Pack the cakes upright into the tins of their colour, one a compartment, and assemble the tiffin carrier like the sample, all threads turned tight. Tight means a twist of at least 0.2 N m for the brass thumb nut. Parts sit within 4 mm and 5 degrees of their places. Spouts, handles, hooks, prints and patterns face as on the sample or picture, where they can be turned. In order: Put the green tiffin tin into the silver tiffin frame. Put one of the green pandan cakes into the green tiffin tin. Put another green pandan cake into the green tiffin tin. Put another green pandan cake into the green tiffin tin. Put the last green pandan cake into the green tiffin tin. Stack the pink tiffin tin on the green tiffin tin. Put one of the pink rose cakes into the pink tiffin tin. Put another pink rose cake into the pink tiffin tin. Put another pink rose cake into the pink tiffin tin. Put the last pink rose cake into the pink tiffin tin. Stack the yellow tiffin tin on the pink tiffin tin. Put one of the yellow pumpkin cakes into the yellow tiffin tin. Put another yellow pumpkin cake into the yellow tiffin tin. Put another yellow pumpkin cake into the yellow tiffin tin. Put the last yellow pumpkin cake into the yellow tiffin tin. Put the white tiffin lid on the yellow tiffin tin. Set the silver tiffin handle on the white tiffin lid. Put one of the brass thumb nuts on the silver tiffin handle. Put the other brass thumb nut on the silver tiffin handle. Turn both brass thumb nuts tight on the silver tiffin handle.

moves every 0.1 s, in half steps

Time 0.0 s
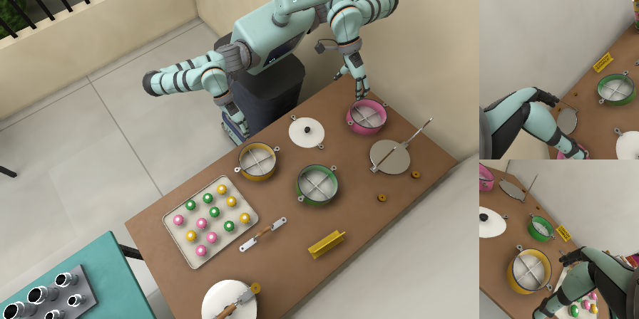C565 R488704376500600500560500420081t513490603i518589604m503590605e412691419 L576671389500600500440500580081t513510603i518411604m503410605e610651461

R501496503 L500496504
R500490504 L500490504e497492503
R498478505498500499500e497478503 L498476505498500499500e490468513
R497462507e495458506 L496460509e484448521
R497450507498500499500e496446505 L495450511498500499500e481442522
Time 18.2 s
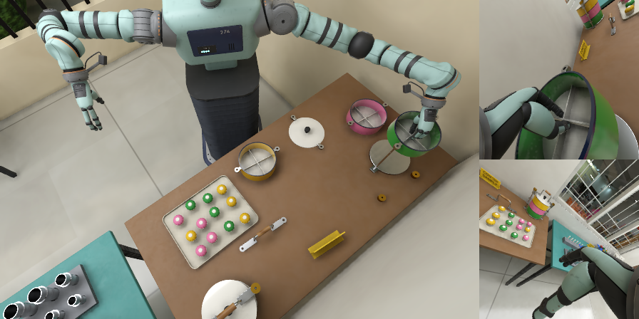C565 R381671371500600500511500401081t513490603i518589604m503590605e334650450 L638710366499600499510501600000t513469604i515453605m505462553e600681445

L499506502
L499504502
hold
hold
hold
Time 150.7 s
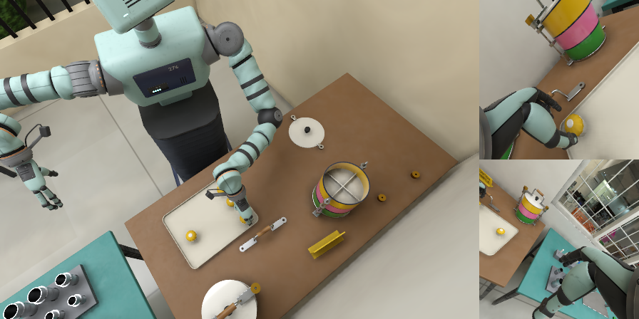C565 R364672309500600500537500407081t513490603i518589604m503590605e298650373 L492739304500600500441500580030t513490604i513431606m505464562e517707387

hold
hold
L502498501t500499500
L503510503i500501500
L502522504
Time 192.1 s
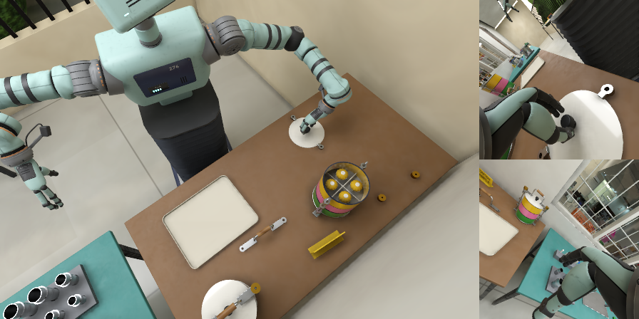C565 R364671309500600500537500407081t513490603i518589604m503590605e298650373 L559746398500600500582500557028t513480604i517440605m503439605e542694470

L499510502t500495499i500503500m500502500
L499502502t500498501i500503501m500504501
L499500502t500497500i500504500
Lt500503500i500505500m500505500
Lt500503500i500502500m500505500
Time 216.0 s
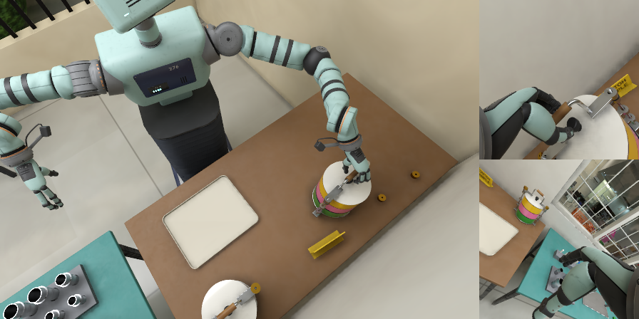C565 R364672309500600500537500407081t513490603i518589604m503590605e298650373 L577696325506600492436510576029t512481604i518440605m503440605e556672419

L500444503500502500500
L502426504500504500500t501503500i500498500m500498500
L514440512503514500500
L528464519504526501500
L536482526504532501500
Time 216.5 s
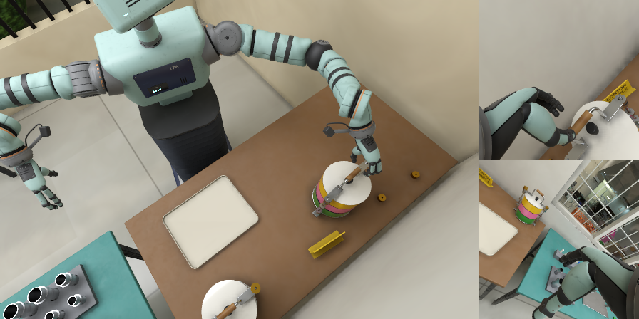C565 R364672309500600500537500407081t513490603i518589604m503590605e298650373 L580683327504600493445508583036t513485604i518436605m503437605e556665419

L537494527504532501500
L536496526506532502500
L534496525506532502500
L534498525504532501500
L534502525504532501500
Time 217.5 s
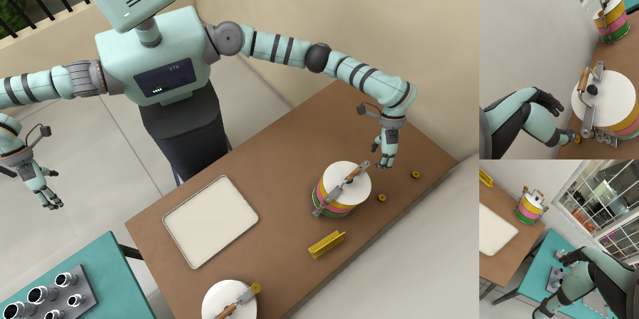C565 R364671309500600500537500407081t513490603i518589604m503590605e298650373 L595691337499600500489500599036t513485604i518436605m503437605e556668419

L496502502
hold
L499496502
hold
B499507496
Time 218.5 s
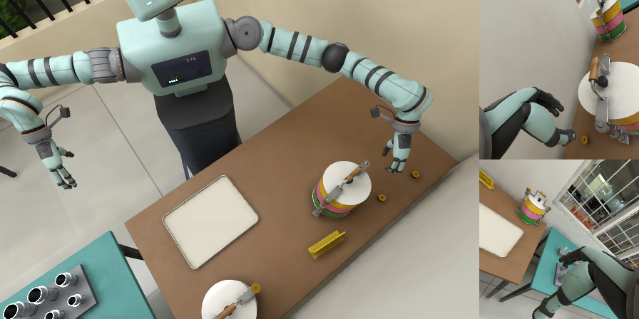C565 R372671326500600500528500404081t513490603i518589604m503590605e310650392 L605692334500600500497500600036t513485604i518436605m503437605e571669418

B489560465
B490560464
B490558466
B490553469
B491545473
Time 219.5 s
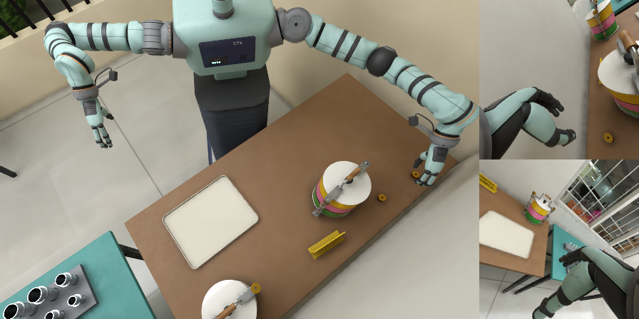C565 R392672355500600500512500401081t513490603i518589604m503590605e344650434 L622692324500600500514500599036t513485604i518436605m503437605e605669412

hold
hold
hold
hold
hold
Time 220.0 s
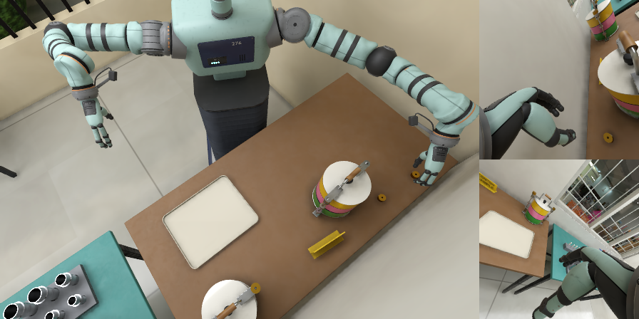C565 R392671355500600500512500401081t513490603i518589604m503590605e344650433 L622692324500600500514500599036t513485604i518436605m503437605e605669413

hold
hold
L499512502
L501534503
L501562503
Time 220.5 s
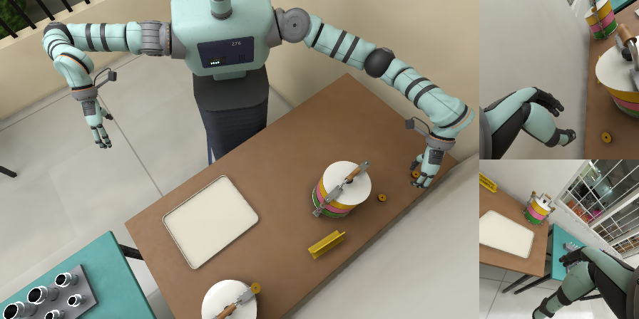C565 R391671355500600500512500401081t513490603i518589604m503590605e344650433 L622698324500600500514500599036t513485604i518436605m503437605e605671413

L500584500
L500598500
L499600502
L499600502
L500600500
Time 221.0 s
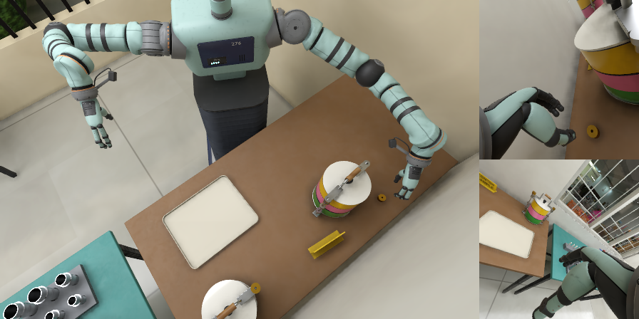C565 R392671355500600500512500401081t513490603i518589604m503590605e344650433 L622726324499600500514500599036t513485604i518436605m503437605e602683414

L500600500
L499592502
L499568502
L499542502
L499516502
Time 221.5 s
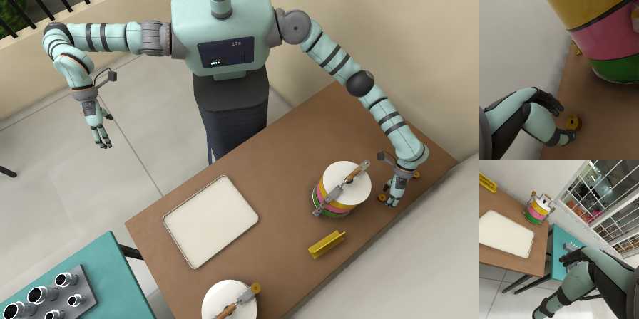C565 R392671355500600500512500401081t513490603i518589604m503590605e344650433 L622746323499600500514500599036t513485604i518436605m503437605e596692411

hold
L499496502
hold
hold
L498504504498502499500t500498500i500502500m500501500
L496512503t500496500
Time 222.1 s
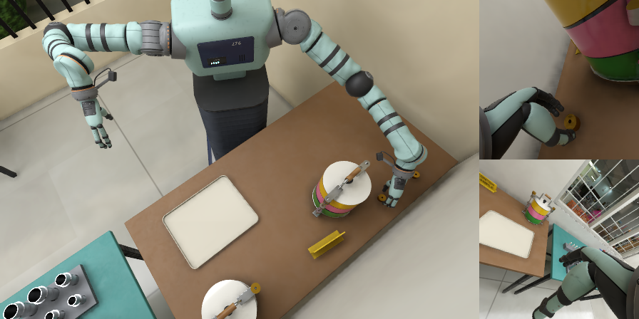C565 R391672355500600500512500401081t513490603i518589604m503590605e344650433 L622747323500600500515500599035t513484604i518437605m503437605e596693411

L496516503t500499500
L496516503t500497500i500502500m500501500
L497510501t500499500m500502500
L499502502t500496500i500504500m500505500
L501498503501500498500i500504500m500505500
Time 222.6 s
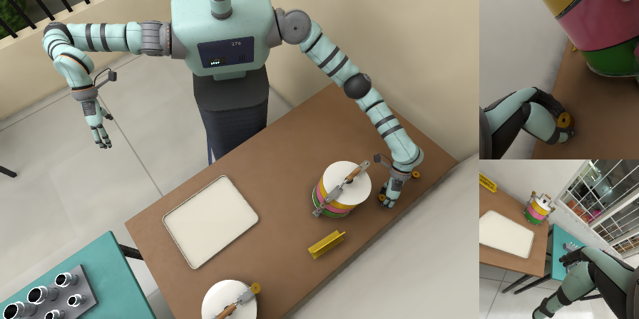C565 R391672355500600500512500401081t513490603i518589604m503590605e344650433 L622751323500600500515500599027t513481604i518441605m503441605e595694410

L501498503t499497500i500504500m500505500
Lt499497500i500504500m500505500
Lt499501500i500499500m500505500
Lm500505500
Lt500498500i500502500m500500499
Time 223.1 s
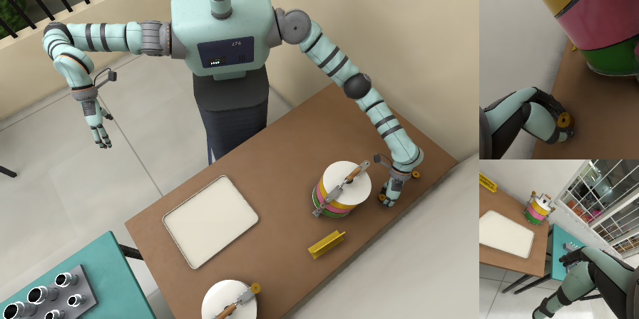C565 R391672355500600500512500401081t513490603i518589604m503590605e344650433 L622751323501600500515500599024t512481604i518442605m503447606e595694410

Lt501492498i500505499m500500499
L498496504
Lt501493499m500501500
L499494502i500505499m500503499
Lt500493499
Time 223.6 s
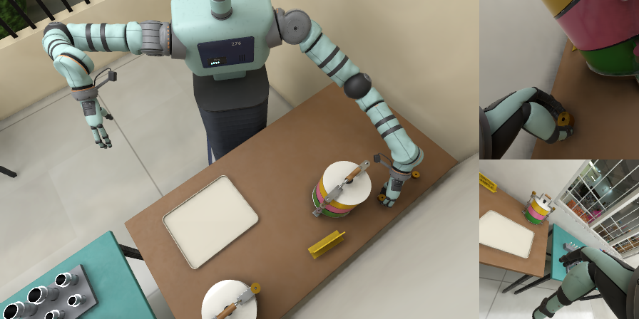C565 R392671355500600500512500401081t513490603i518589604m503590605e344650433 L622751323501600500515500599021t513478604i518444605m503446605e595694410

Lt500492498i499506499
Lt500491498m501503499
L499494502
L499482502
L496464503500498500500
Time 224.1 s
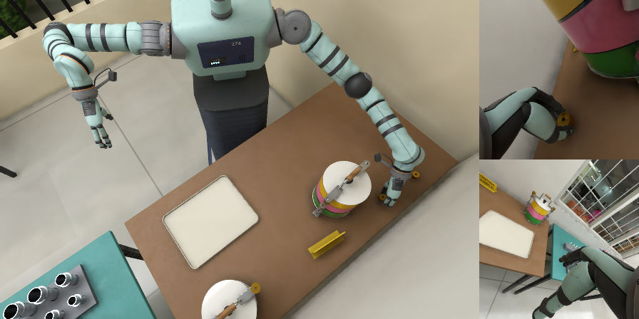C565 R392672355500600500512500401081t513490603i518589604m503590605e344650433 L622748323501600500515500599021t513478604i517444605m504446605e595694410

L493436501500496500500
L487412500499492502500
L479402498499484502500t501490498i500508498m500504499
L472398497500480500500t501489497
L469398496500478500500t501488497i500509498
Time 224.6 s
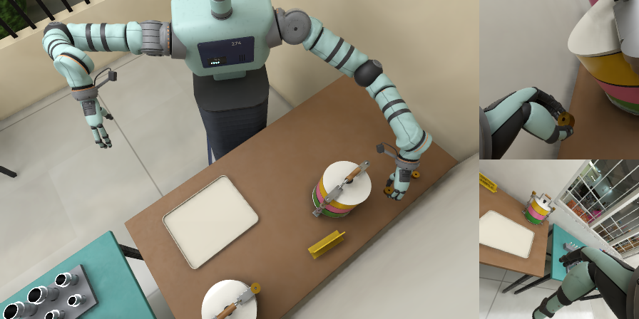C565 R392671355500600500512500401081t513490603i518589604m503590605e344650433 L616724322501600500502500600020t513478604i518444605m504446605e602686417

L467400495499476502500
L467400495499476502500
L467400495499476502500
L462402495501476503500
L456406494500474500500
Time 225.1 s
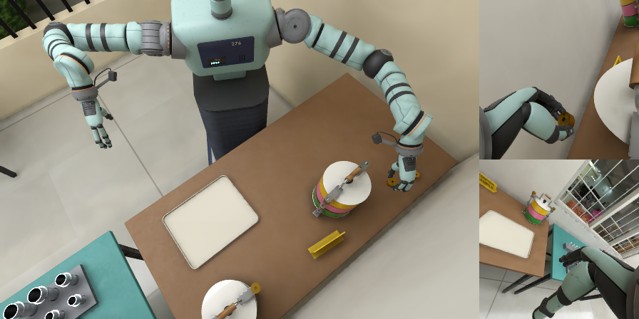C565 R392671355500600500512500401081t513490603i518589604m503590605e344650433 L606697320500600500478500598020t513478604i518444606m504446605e606674415

L443416489500472500500
L428426487499472502500
L417444483499472502500
L409462481500472500500
L402480480500474500500
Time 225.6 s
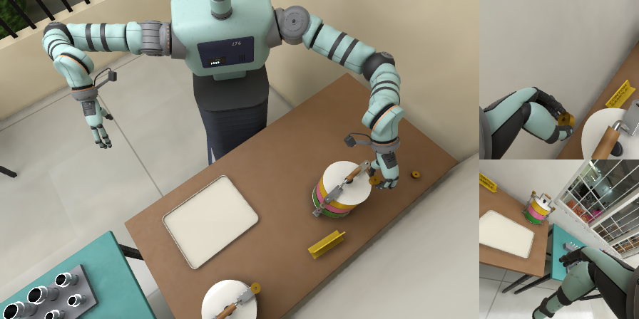C565 R391672355500600500512500401081t513490603i518589604m503590605e344650433 L585682315501600500453501588020t513478604i518444606m504446605e600665403

L400492481499476502500
L402504482499476502500
L408520483499478502500
L427546486499484502500
L451564491500488500500
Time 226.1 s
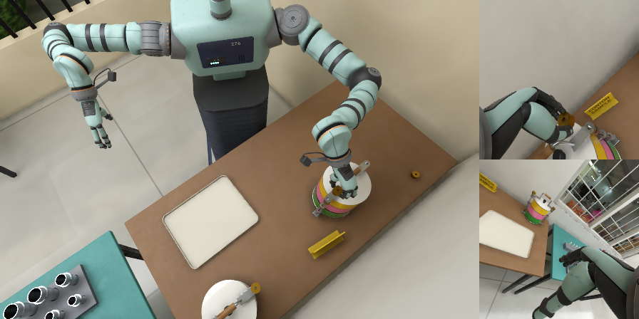C565 R391672355500600500512500401081t513490603i518589604m503590605e344650433 L560690310501600500437501577020t513478604i518444606m504446605e588666389

L474556498
L493538501499498502500
L503518504t501492498i499506498m500502499
hold
L501496503
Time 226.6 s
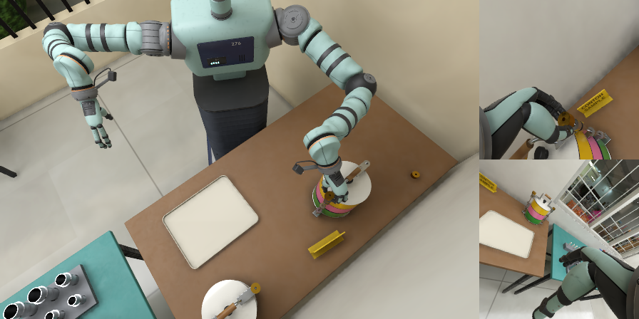C565 R391672355500600500512500401081t513490603i518589604m503590605e344650434 L558698310500600500435501576020t513478604i518444605m503446605e585670388

hold
hold
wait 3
L503496504
L504498504
hold
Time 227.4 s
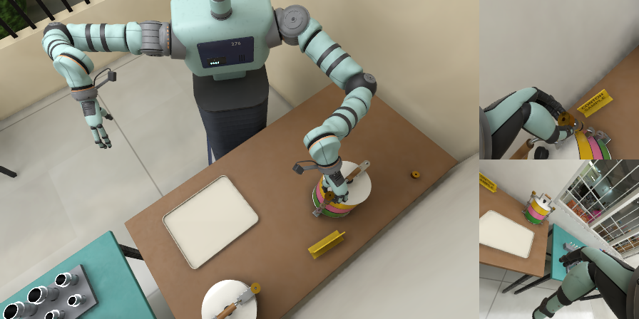C565 R391672355500600500512500401081t513490603i518589604m503590605e344650434 L559698310500600500435500576020t513478604i517444605m503446605e586671388

hold
L501496503
hold
L502500501
L504508500
L504512500
L502510501
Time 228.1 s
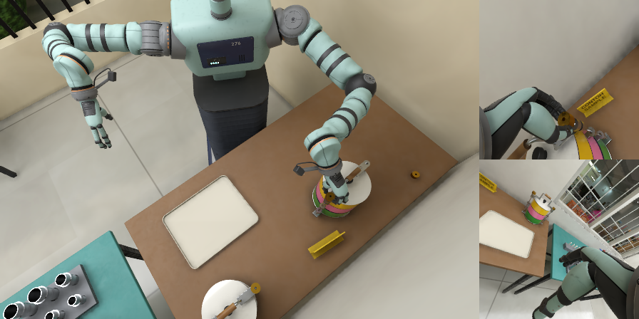C565 R391672355500600500512500401081t513490603i518589604m503590605e344650434 L559700310500600500435500576020t513478604i517444605m503446605e586672389

L501506503t499492498m500502500
L501506503
L501504503
hold
hold
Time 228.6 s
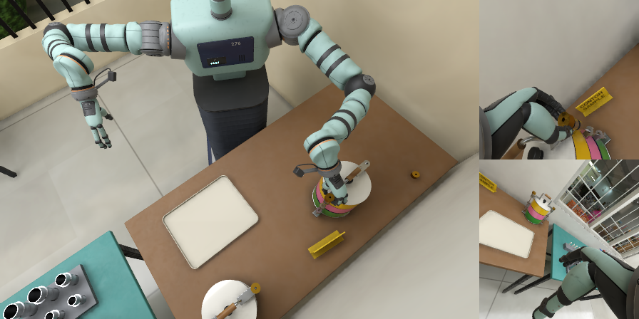C565 R391672355500600500512500401081t513490603i518589604m503590605e344650434 L559702310500600500435501576020t512478604i517444605m503446606e586673389

hold
L499498502
Lt501494499i500505499m500502499
Lt500498500i500502500m500501500
Lt500501500i500499500m500499500
Lt500501500i500499500m500498500
Lt500502500i500498500m500498500
Lt500502500i500498500m500497500
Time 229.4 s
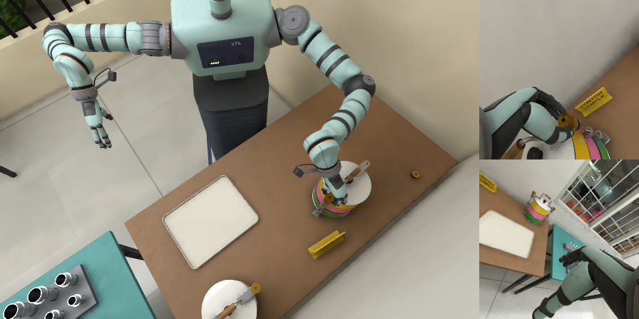C565 R391672355500600500512500401081t513490603i518589604m503590605e344650434 L559702310500600500435501576024t512480604i518442606m503444606e586673389

Lt500504500i500496500m500494500
Lt501502500
hold
L501494503
L501480503
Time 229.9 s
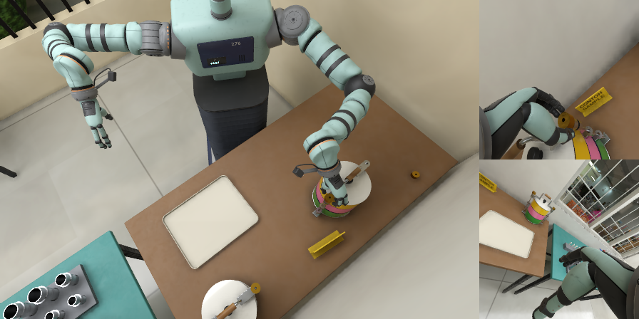C565 R391672355500600500512500401081t513490603i518589604m503590605e344650434 L559702310500600500435500576032t513483604i518439606m503439606e586673389

L504460504
L512434508
L523420512t500502500i500498500m500498500
L550426521
L575446529
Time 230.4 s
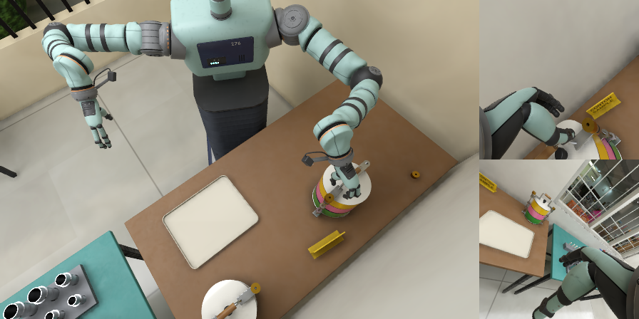C565 R391672355500600500512500401081t513490603i518589604m503590605e344650434 L565685312500600499435501576034t513484604i518437606m503437606e589664390

L590472534
L596494537500502500500
L596514537
L592526535500502500500
L586538534
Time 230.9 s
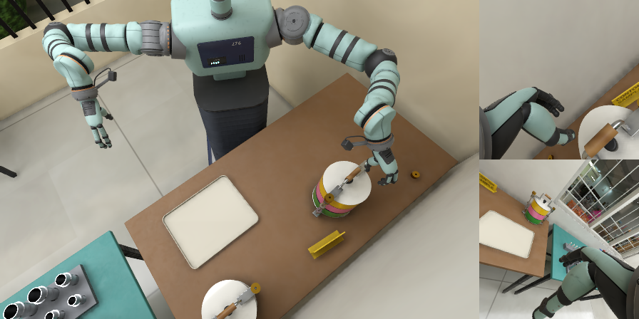C565 R391672355500600500512500401081t513490603i518589604m503590605e344650434 L591686321500600499436500577035t513484604i518437606m503436606e602664406

L582548532501502498500
L579556530
L574560530500502500500
L572562529
L573560528
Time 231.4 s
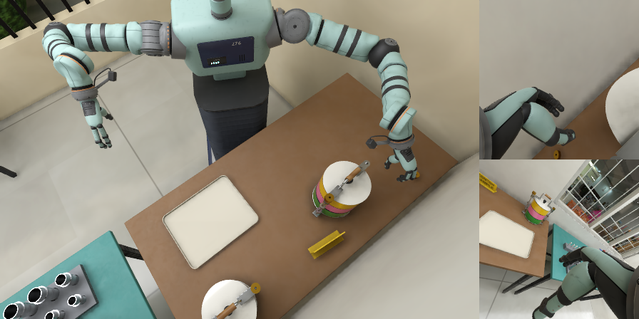C565 R391671355500600500512500401081t513490603i518589604m503590605e344650433 L612702329500600500438500578035t513485604i518437606m503436606e609668421

L575560529
L572562529500502500500
L572562529
L572560529
L572562529501502498500
